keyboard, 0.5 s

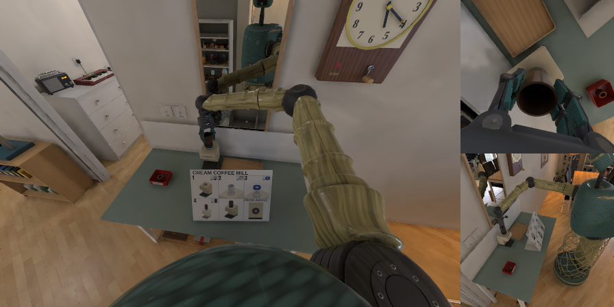R -144 613 777, 0 100 0, -86 0 -51, 56. Base. Head -21 44. Camera 1628, 0 70 72, 100 0 0

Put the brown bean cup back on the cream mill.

> f12 x11
